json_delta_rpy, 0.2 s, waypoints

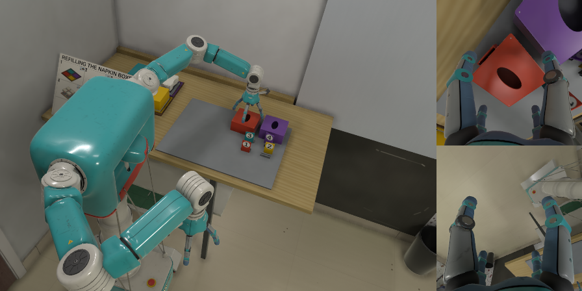R 417 -260 1135, 0 0 -100, -15 99 0, 126, tips 0 -73 124, 73 0 123, 0 73 123, -72 0 123. L 428 605 922, 0 -1 -100, 99 -11 0, 126, tips 0 73 124, 72 0 123, 0 -72 123, -73 0 123. Base. Camera 552 -772 2023, -13 70 -70, 96 27 9

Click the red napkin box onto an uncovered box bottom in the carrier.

{"right": {"position": {"x": -0.1, "y": 0.0, "z": 0.1}, "thumb": {"thumb_x": 0.0, "thumb_y": 0.1, "thumb_z": 0.0}, "index": {"index_x": -0.5, "index_y": 0.0, "index_z": 0.1}, "middle": {"middle_x": 0.0, "middle_y": -0.5, "middle_z": 0.1}, "ring": {"ring_x": 0.3, "ring_y": 0.0, "ring_z": 0.1}}, "left": {"position": {"x": 0.0, "y": 0.5, "z": -0.2}, "rotation": {"roll": 0.2, "pitch": 0.0, "yaw": 0.0}, "thumb": {"thumb_x": 0.0, "thumb_y": -0.5, "thumb_z": 0.0}, "middle": {"middle_x": 0.0, "middle_y": 0.3, "middle_z": 0.1}, "ring": {"ring_x": 0.4, "ring_y": 0.0, "ring_z": 0.1}}, "base": {"forward": 0.2, "left": 0.0, "turn_left": 0.0}}
